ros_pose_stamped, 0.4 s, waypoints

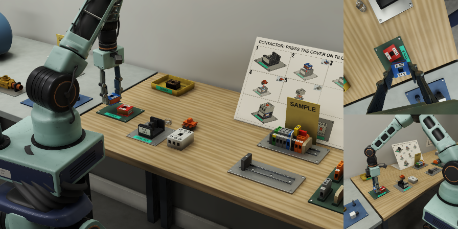R 506 138 846, 0 0 -100, -95 30 0, 47. Base. Camera -1058 -928 1713, 79 42 -45, 46 -89 -2
pose: {position: {x: 0.5062, y: 0.1382, z: 0.8456}, orientation: {x: -0.592, y: 0.806, z: -0.001, w: 0.000}}
gripper: {position: 0.0470}
base: {forward: 0.0000, left: 0.0000, turn_left: 0.000}

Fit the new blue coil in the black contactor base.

pose: {position: {x: 0.4812, y: 0.0776, z: 0.8749}, orientation: {x: -0.403, y: 0.915, z: -0.002, w: 0.001}}
gripper: {position: 0.0382}
base: {forward: -0.0001, left: 0.0002, turn_left: 0.000}
